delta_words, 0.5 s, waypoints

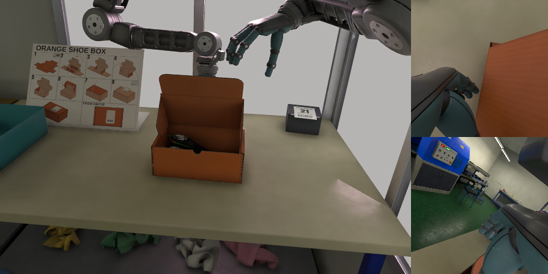R 119 176 768, -30 94 -17, -85 -34 -39, 88, tips 15 -5 124, 21 98 125, 4 99 125, -13 99 121. L -3 375 908, -47 71 -52, -63 -68 -37, 96, tips 15 13 123, 21 -106 124, 4 -107 125, -12 -107 122. Base. Camera 495, 2 43 90, 100 -4 0

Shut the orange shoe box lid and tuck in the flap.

R left 90 down 20 tipnear 2 ccw 5 tipright 5 open 1t500500501i500500500m500500500r500500500 L left 1 down 1 ccw 1t500500501i500501500m500500500r500500500 B500500500
